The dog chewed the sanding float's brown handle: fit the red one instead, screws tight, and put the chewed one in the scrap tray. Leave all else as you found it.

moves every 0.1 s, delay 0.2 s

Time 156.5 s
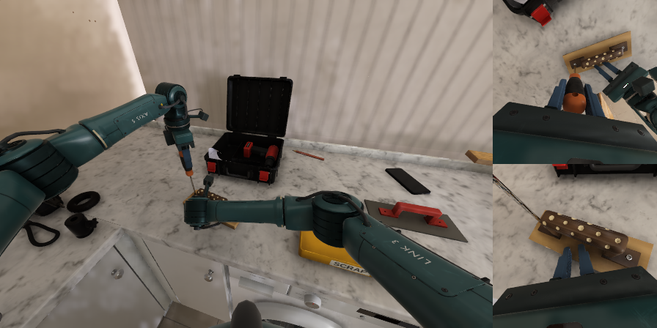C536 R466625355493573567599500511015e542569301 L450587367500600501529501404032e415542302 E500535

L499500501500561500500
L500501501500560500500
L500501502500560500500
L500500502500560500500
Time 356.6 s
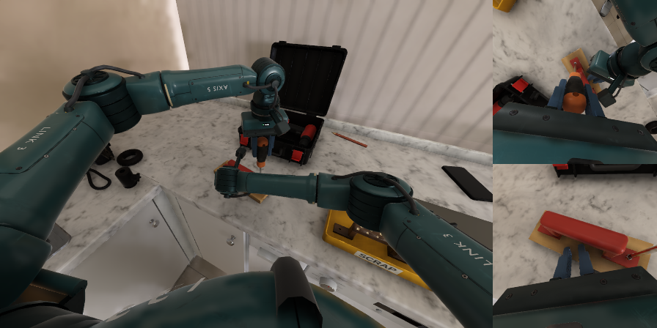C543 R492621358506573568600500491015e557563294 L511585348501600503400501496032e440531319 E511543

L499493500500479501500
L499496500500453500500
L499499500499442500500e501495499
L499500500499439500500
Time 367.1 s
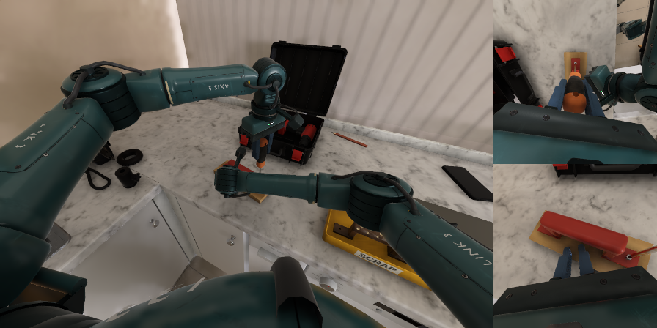C543 R492621359506573568600500491015e557563294 L510585348499600503421501438032e441530319 E511543

L499498500499493501500
L499478500499494501500
R500503497 L499455500
R498488487 L500444504
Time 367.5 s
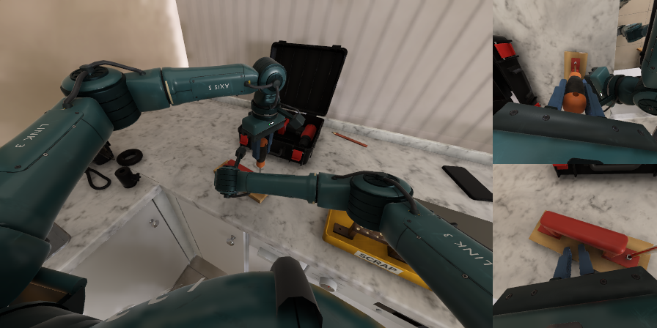C543 R492621358506573568600500491015e557563293 L510582348498600503426500433032e441528318 E511543

R496473473 L499447508
R495469460499501502500 L499458511
R499479452499503505540 L500472513500498499500
R513485454498509513540 L502482514501488497500
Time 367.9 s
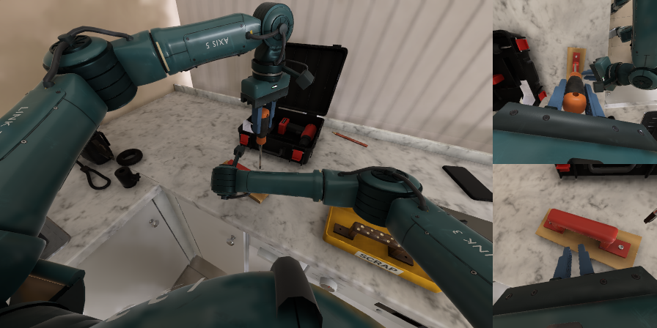C543 R491613348506574567600501491015e560560294 L510560351498600502426500433032e445518317 E511543

R529488461497515521540 L504488511503476494500e499491498
R541487469495520528533 L508497504504463491500
R546486476494523531500e563516473 L510507497504455488500
R548480486493525532500e562512468 L511513494502451486500
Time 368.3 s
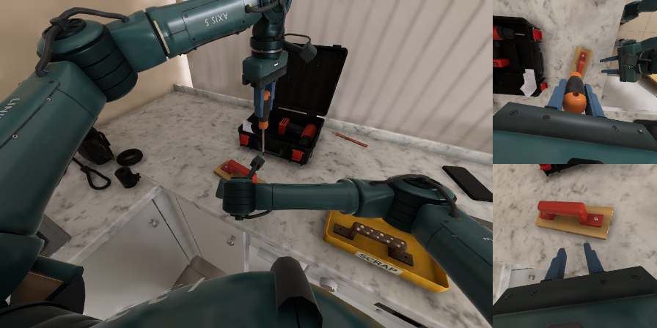C543 R501607331496577564592528472043e578566289 L511555355505600506452508412032e445515316 E511543

R545473495494525533500e556508465 L511513493500451484500
R542467503495524532500 L511513493498450483500
R539463510496523531500 L511513493496451482500
R537461514495522530500 L511514493494452480500
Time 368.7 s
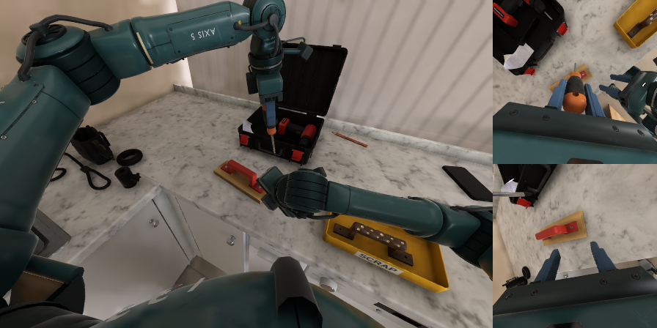C543 R518598327483577561560557444058e597569279 L516559353517597516515513402032e438517316 E511543

R535461515494520529500 L511513493493453479500
R534461516493519529500 L510513493491454478500
R533463515493518528500e520492479 L511513492489454477500
R521477509495512518500 L511513493488455476500
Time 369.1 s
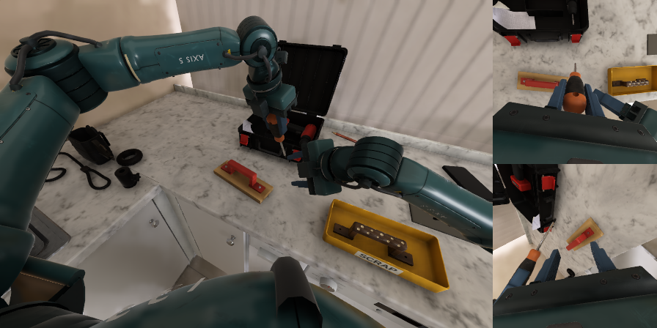C543 R533581333469571563509568427058e612568266 L521565350532592525576491436032e432520316 E511543

R507492503 L510512493486457475500
L510512493484458473500
L510512493483459473500
L511512492481460472500
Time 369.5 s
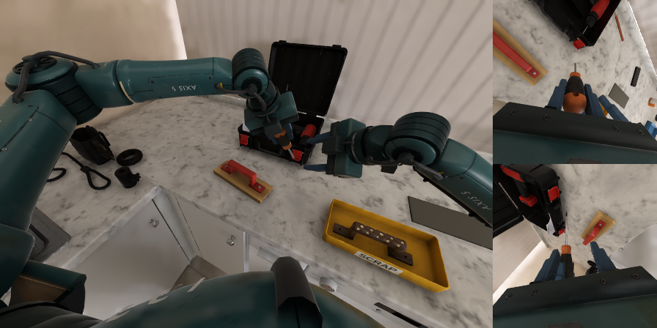C543 R540573336462568563484563424058e617566261 L525570346545583534588453498032e427526316 E511543

L511512492480462471500
L510512493478463469500
L509511494479467471500e498534498
L506507495486479481500e498522498
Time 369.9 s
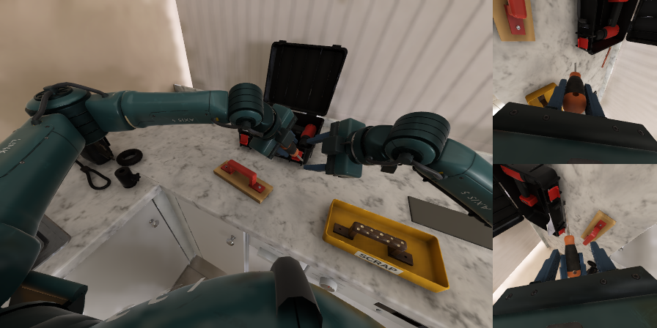C543 R540573336463568563484563424058e617566261 L530576343556572541546432556032e424536316 E511543

Le499509499
hold
L500500501500500500500
L500500501
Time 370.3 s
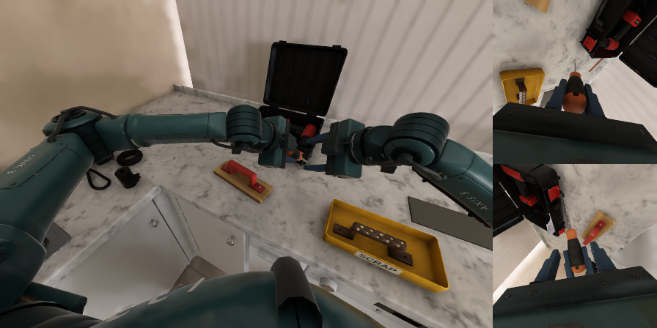C543 R540574336463568563485563424058e617566261 L532578341561566545514436575032e424547316 E511543

hold
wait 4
L500499499
hold
hold
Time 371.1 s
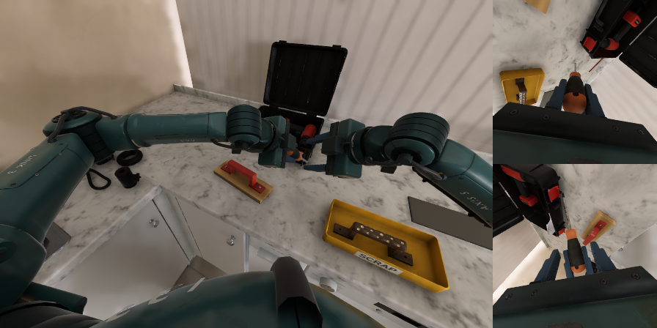C543 R540574336463568563485563424058e617566261 L532578341561566545514436575032e424547316 E511543

hold
R493513512500500501500
R486525523
R485526524
R489519518
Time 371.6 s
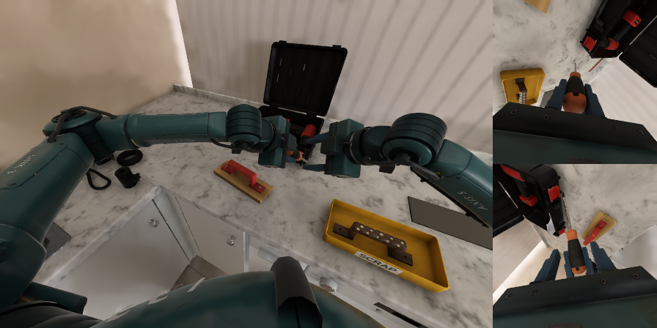C543 R538577340462567563484563424058e614569263 L532578341561566545514436575032e424546316 E511543

R494511509
R498503503
hold
R500500500500500500460
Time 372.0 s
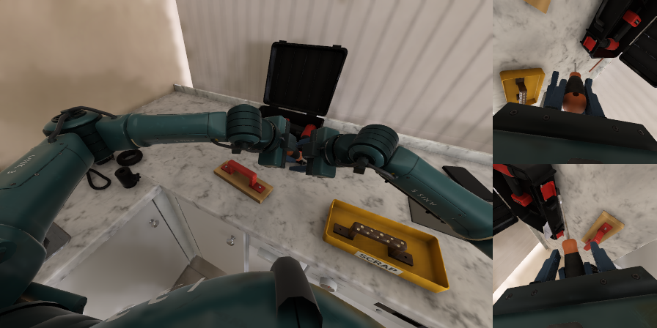C543 R534584346462567563484563424058e610572266 L532578341561566545514436575032e424546316 E511543

R500500500500500500460
R500500500500500500460
R500500500500500500460
R500501499500500500464
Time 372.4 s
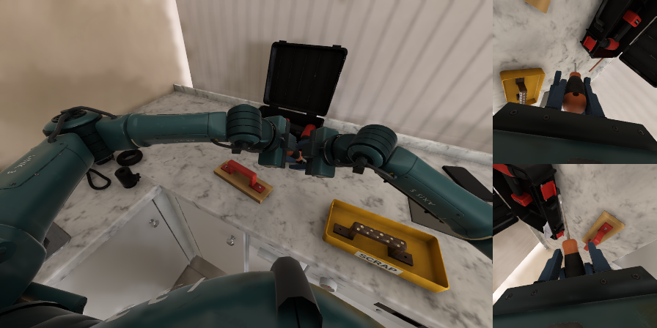C543 R534584346462567563484563424045e610572266 L532578341561566545514436575032e424546316 E511543

hold
hold
hold
L500498502501499499526
hold
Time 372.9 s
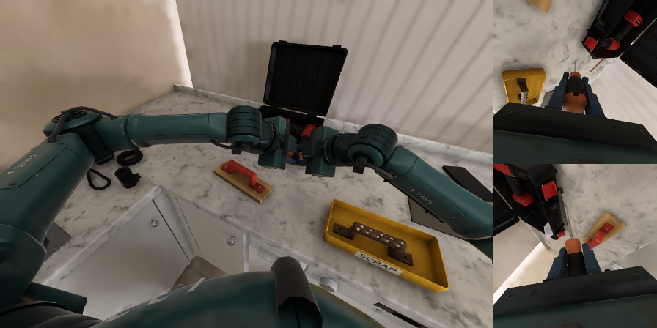C543 R535584347462567564484563424029e610572266 L532578340561566544515436575032e424547316 E511543

hold
hold
hold
hold
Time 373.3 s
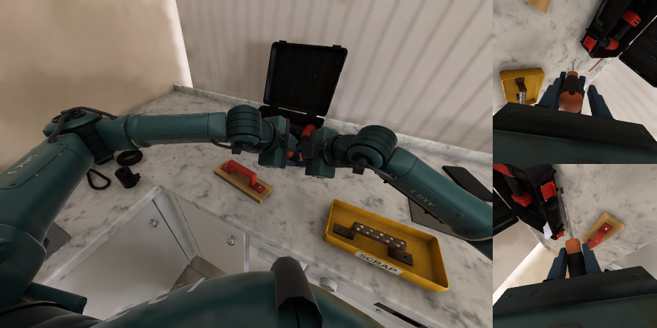C543 R534584346462567563484563424029e610572266 L532578341561565545514435575055e424547316 E511543

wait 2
L486486490e489503496
L471473481501501502500e477506492
L459473482506506507500e467498488
L453481490512511513500e461485485
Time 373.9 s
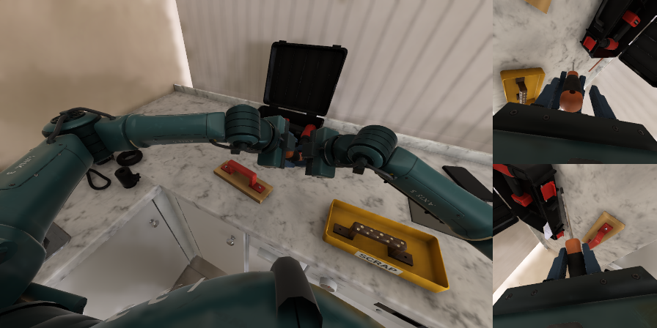C543 R534584346462567563484563424029e610572265 L528574338561565545514435575058e419548314 E511543

L448492500517517520500e459480481
L445501507521521525500e457482476
L445506510522524528500
L445507511522525529500
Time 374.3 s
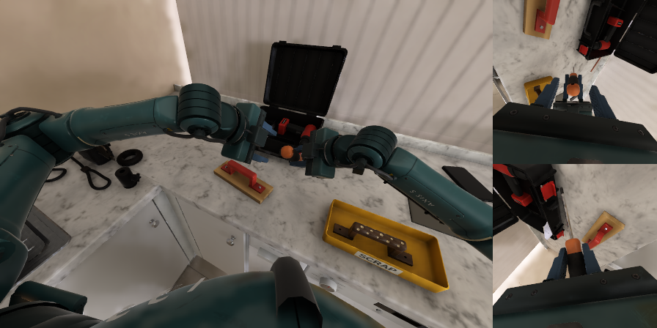C543 R534584346462567563484563424029e610572266 L511567335556568547536429560058e406543308 E511543

L446508511520525529500
L445506511518526530500
L444507511517526531500
L445507511516527531500
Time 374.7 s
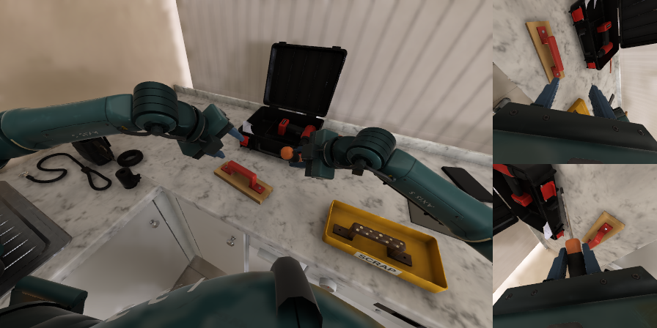C543 R534585346462567563484563424029e610573265 L488571339544573552578440517058e390539296 E511543

L446507511515528531500
L449506511513526529500
L468504506507516518500
hold
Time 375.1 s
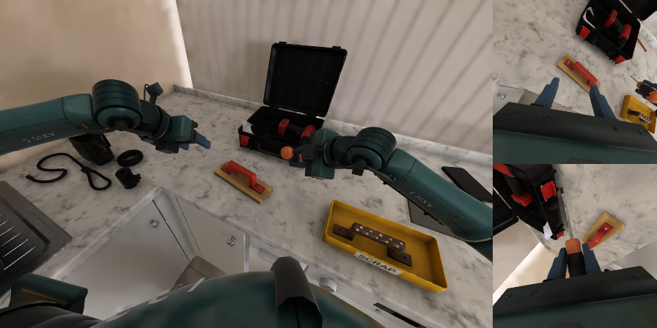C543 R534585346462567563484563424029e610573265 L464574344531578555594483471058e379538282 E511543

L500500501
hold
L502498499501500500500
L516493495502499500500
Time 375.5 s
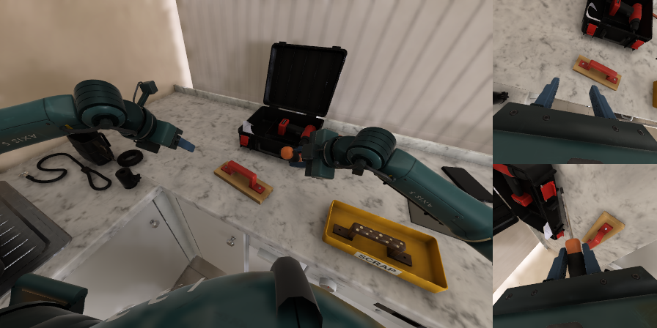C543 R534585346462567564484563424029e610573265 L455575345526579555591499458058e376538277 E511543

L531488491503498499500
L539485490503498499500
R500500500 L540484489502498499500
L539484489502498499500
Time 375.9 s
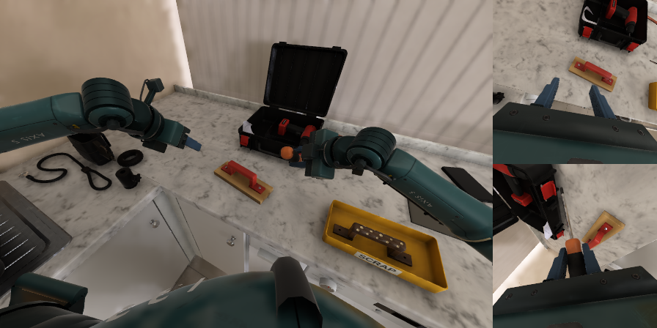C543 R534585346462567564484563424029e610573265 L464571343526577558591500459058e382537286 E511543

L536486490503498499500e530491531
L523491493
hold
hold
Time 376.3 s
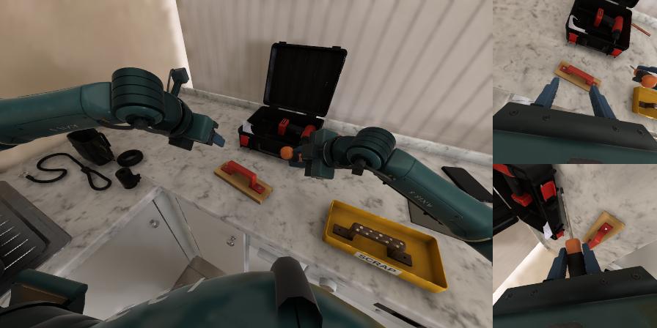C543 R534585346462567564484563424029e610573265 L479565339525575561592500462058e391535297 E511543

hold
hold
hold
E492499
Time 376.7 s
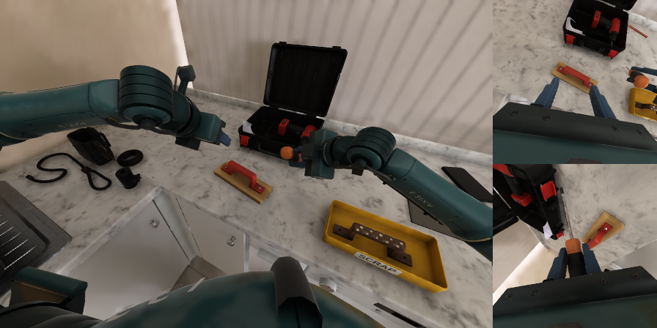C543 R534585346462567564484563424029e610573265 L481565339525574562592500462058e393534299 E511543

E470496
E443492
E428489
E435490
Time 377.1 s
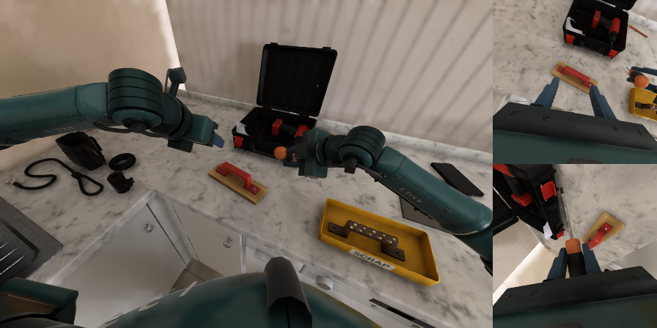C543 R527585348458567561489563423029e607573272 L474565337521574563595500468058e388534291 E508542

hold
hold
hold
hold
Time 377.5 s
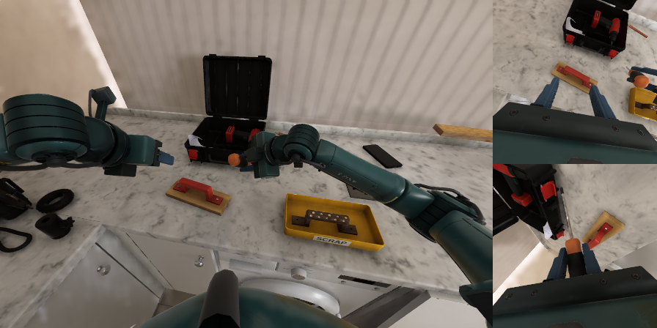C541 R495586350444567548509563423029e592574297 L446566326505574567600500493058e375535260 E493540

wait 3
B500500502
B500501510
B501502523
B501504536
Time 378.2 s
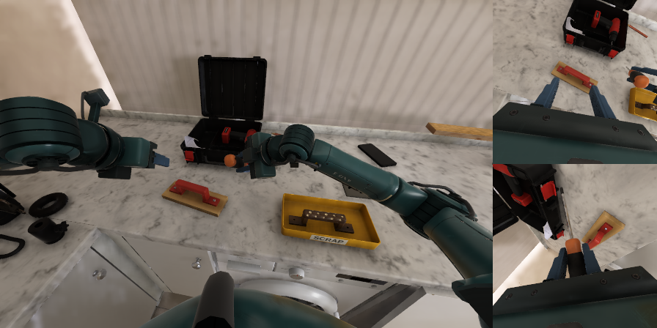C540 R494586350444567548509563423029e592574298 L445566326504574567600500494058e375535259 E493540

B501505548
B502507558
B502507566
B502508572
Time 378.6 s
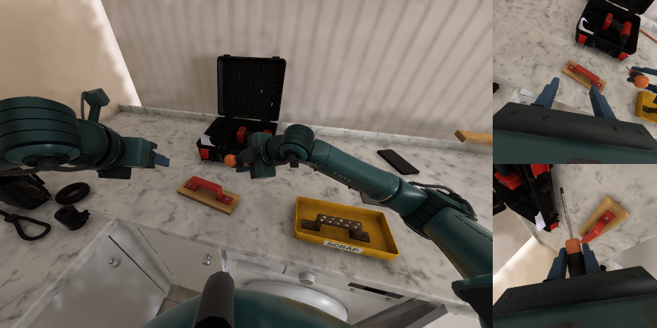C540 R494586350444567548509563423029e589574300 L445566326504574567600500494058e373535257 E493540

B502508576
B502509576
B502508574
B502508571
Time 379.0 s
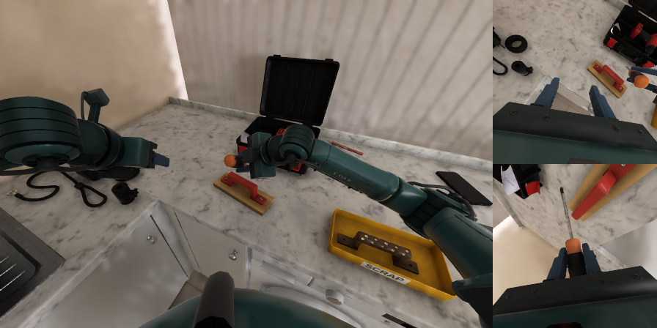C540 R494586350444567548509563423029e591574298 L445566326504574567600500494058e375535259 E493540

B502507565
B502506555
B502505544
B501504533
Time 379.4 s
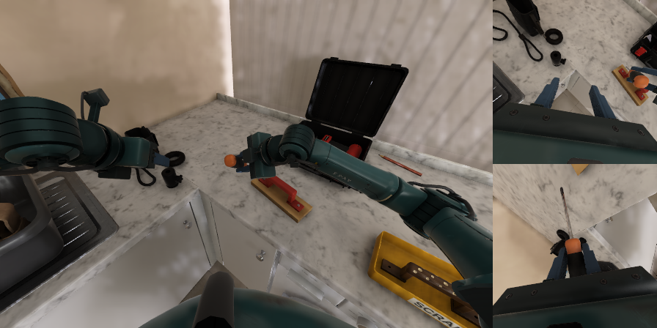C540 R494586350444567548510563423029e592574298 L446566326504574567600500494058e375535259 E493540

B500502519
hold
hold
hold
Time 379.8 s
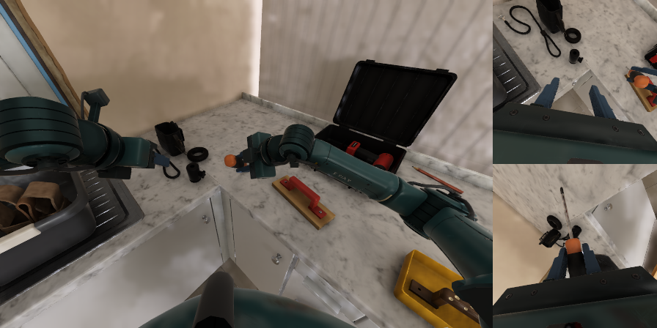C540 R494586350444567548510563423029e592574298 L446566326504574567600500493058e375535259 E493540

hold
hold
hold
hold
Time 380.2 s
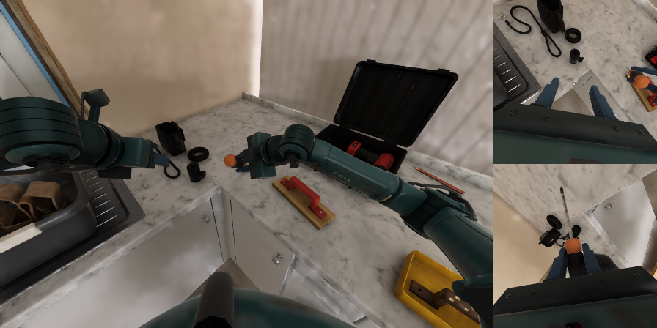C540 R494586350444567548509563423029e592574298 L446566326504574567600500494058e375535259 E493540

R503508514509487488500
R505516528518473476500
R506519534521466472500
R507519534521465473500
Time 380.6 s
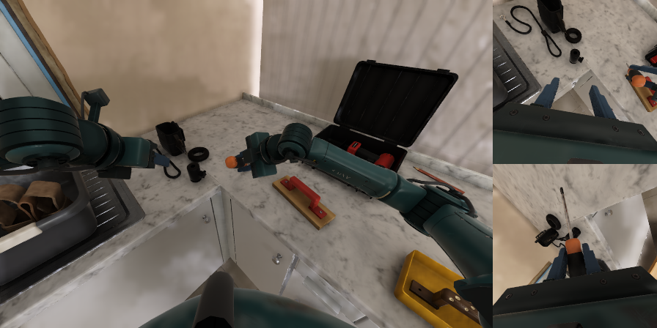C540 R495589354446570547527567431029e591573299 L446566326504574567600500494058e375535260 E493540

R507519533520465474500
R507519534519464474500
R507518533518464475500
R507519534518462475500
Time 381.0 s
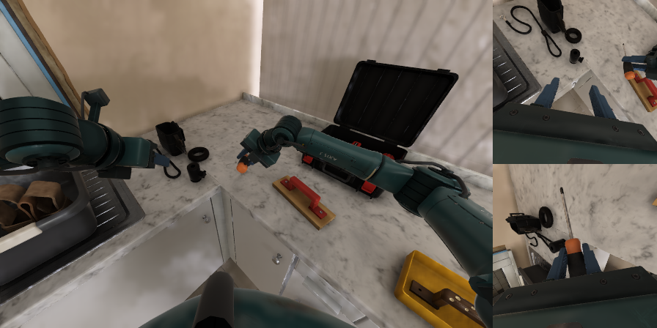C540 R497597369452578541578559479029e587565304 L446566326504574567600500494058e375535260 E493540

R507519534517461475500
R507519533516461477500
R507525531514463479500
R506534528512466481500
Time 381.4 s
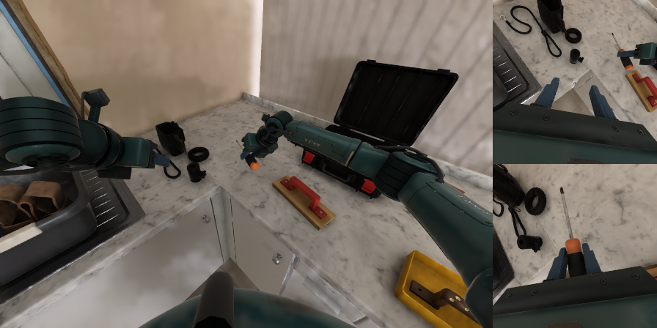C540 R500605383460585535588526539029e577560310 L446566326504574567600500494058e375535260 E493540

R503542518508479488500
R501547507504491495500
R501539501
R500525499
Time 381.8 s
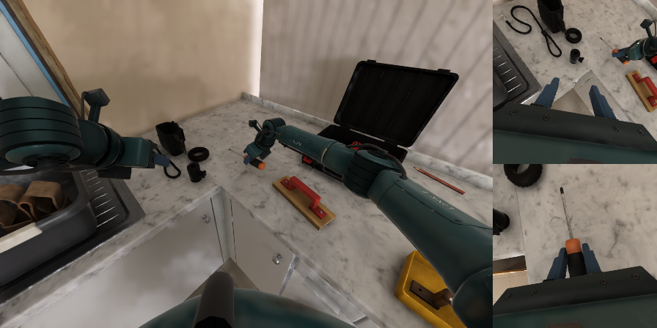C540 R503620392465589531568501573029e563561312 L446566326504574567600500494058e375535260 E493540

R500511499
hold
hold
R500502500499499500523
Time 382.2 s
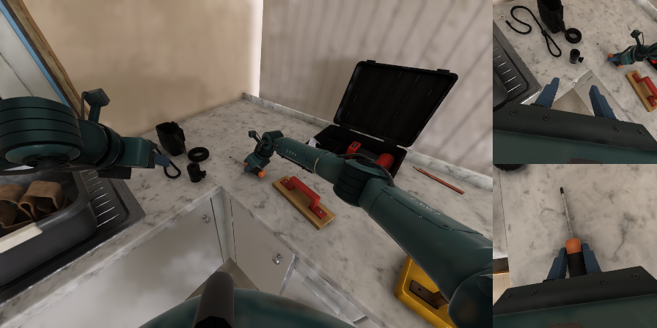C540 R503629393465588532567500574029e558565311 L446566326504574567600500494058e375535260 E493540

R500500500
hold
R500496500
R502477498
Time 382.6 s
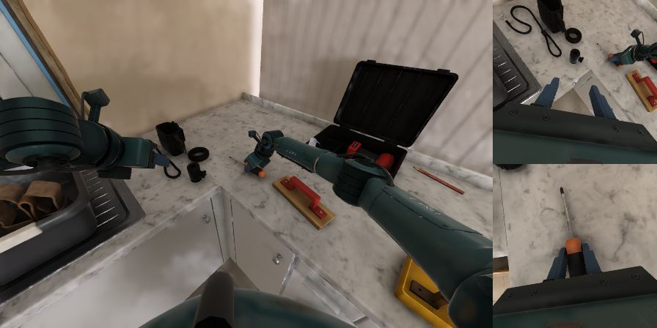C540 R503629393465589531567500574029e558565311 L446566326504574567600500494058e375535260 E493540

R505457495
R512450488501502500500
R518454481501504500500
R525463473501506501500
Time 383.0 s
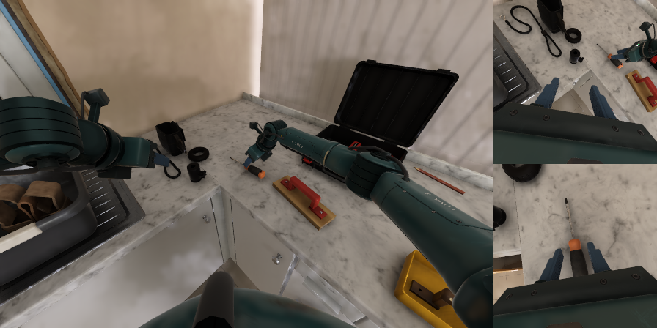C540 R505614390466588533568499573052e569559312 L446566326504574567600500494058e375535260 E493540

R530471467501508502500
R533475464502509502500
R534476464502510502500
R533476464502509502500
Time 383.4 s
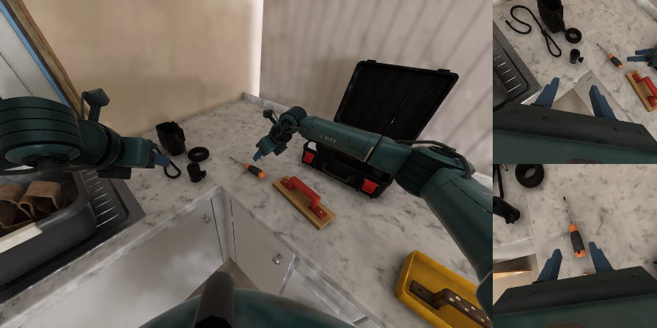C540 R516601380468587538575499567052e585555308 L446566326504574567600500494058e375535259 E493540

R533476464502509502500
R534476464502509502500
R534477464502509502500
R534476464502509502500
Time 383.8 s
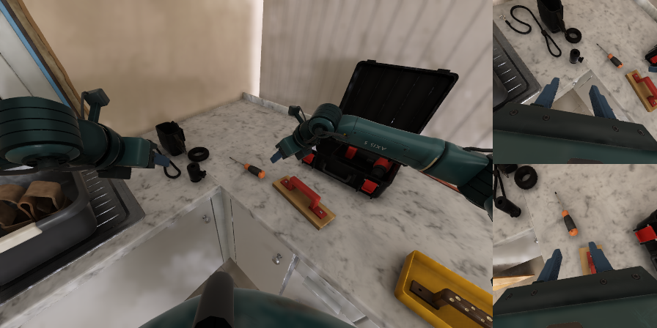C540 R532589363471583547584498554052e609551294 L446566326504574567600500494058e375535259 E493540

R534476464503509502500
R533476465503509502500
R531478467502509502500
R520487479501506502500
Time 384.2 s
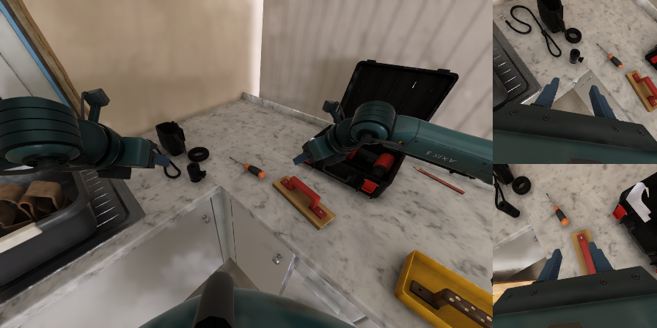C540 R545580349475580554590499544052e620547282 L446566326504574567600500494058e375535259 E493540

R507496493
hold
hold
hold
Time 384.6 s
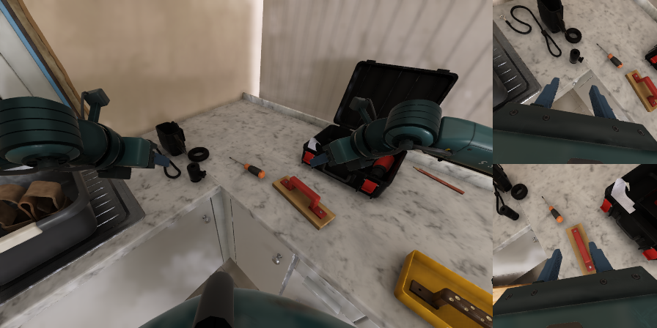C540 R551575342477579557593500537052e627543270 L446566326504574567600500494058e375535260 E493540

hold
hold
hold
hold
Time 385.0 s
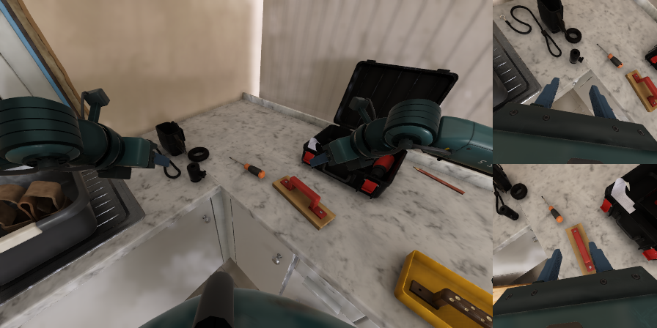C540 R551575342477579557593500537052e627543271 L446566326504574567600500494058e375535260 E493540

hold
hold
hold
hold
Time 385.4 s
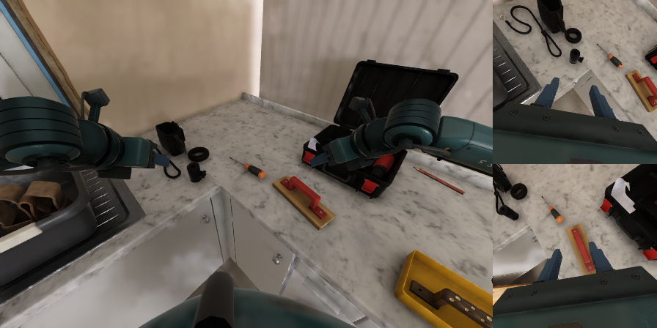C540 R551575342477579557593500537052e627543271 L446566326504574567600500494058e375535260 E493540

hold
hold
hold
hold
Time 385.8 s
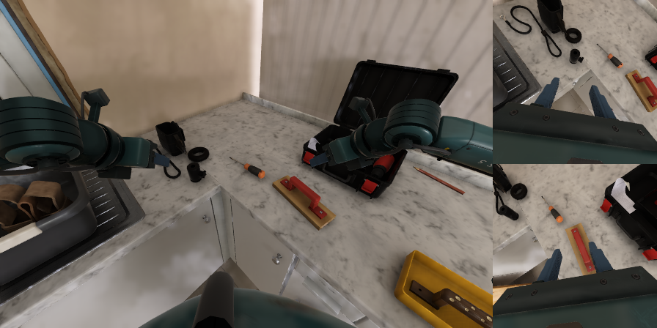C540 R551575342477579557593500537052e627543271 L446566326504574567600500494058e375535260 E493540

done
